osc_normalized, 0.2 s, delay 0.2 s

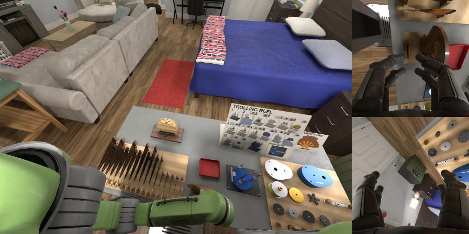R 179 -759 276, 11 -63 -77, 63 64 -44, 126, tips 18 -74 147, 18 74 147, -18 74 147, -18 -74 147. L 192 -96 103, 14 0 -99, 99 0 14, 19, tips 18 18 146, 18 -18 146, -18 -18 147, -18 18 147. Base. Head 12 52. Camera 104 13 822, 60 13 -79, 21 -98 0

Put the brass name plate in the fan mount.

[0.000, 0.000, 0.000, 0.000, 0.000, 0.000, -1.00, 0.000, 0.000, 0.000, 0.000, 0.000, 0.000, 0.000, 0.000, 0.000, 0.000, 0.000, 0.000, 0.011, -0.001, -0.070, 0.000, 0.000, 0.000, 0.69, 0.000, 0.000, 0.000, 0.000, 0.000, 0.000, 0.000, 0.000, 0.000, 0.000, 0.000, 0.000, 0.000, 0.000, 0.000, 0.000, 0.000]
